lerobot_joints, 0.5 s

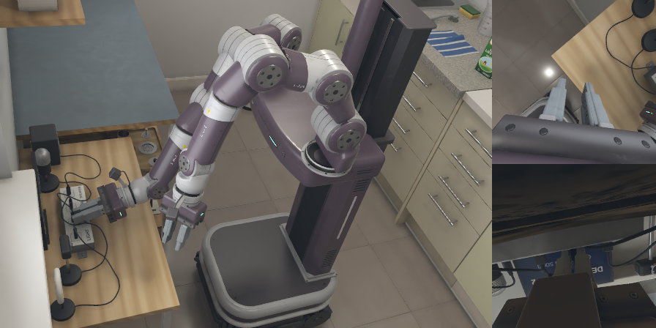R joints -26 84 51 13 -152 47 -15, 652 21 670, 97 10 -22, -10 99 -1, 9. L joints 0 28 32 104 -75 11 -65, 446 232 773, 22 19 -96, 66 -76 0, 27. Torso joints 625. Base. Camera 694 983 1806, -34 -64 -69, -93 33 15
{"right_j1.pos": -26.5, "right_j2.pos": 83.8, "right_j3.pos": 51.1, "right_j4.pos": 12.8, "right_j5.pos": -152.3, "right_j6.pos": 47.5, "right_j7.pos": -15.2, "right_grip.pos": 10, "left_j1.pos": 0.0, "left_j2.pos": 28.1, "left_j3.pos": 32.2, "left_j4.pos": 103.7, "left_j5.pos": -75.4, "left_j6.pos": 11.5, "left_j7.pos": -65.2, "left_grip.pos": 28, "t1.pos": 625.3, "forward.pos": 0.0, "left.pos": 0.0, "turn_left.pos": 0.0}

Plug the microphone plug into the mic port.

{"right_j1.pos": -26.2, "right_j2.pos": 85.5, "right_j3.pos": 47.7, "right_j4.pos": 15.9, "right_j5.pos": -152.4, "right_j6.pos": 44.5, "right_j7.pos": -15.1, "right_grip.pos": 0, "left_j1.pos": 0.0, "left_j2.pos": 28.9, "left_j3.pos": 30.5, "left_j4.pos": 104.6, "left_j5.pos": -74.2, "left_j6.pos": 11.5, "left_j7.pos": -66.5, "left_grip.pos": 28, "t1.pos": 622.6, "forward.pos": 0.1, "left.pos": -0.2, "turn_left.pos": 0.0}
